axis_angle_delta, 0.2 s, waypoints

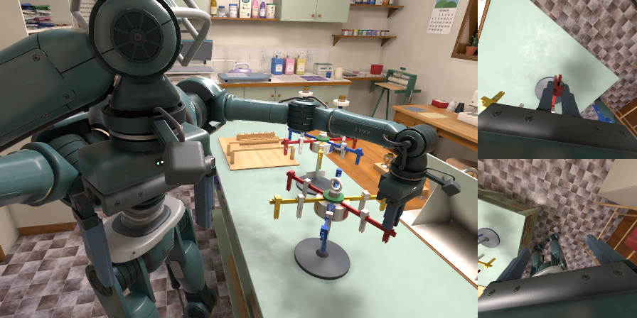R 331 -345 1290, -1 0 -100, -35 -94 0, 110. L 621 118 1086, 0 0 -100, -52 -86 0, 16. Base. Camera 503 -538 1511, -35 83 -44, 92 40 3

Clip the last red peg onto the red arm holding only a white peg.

right position: 0.0 0.0 0.0
left position: 0.0 0.0 -1.0; rotation: -0.81 0.07 0.58 0.1; gripper: 0.0
base: 0.0 0.0 0.0
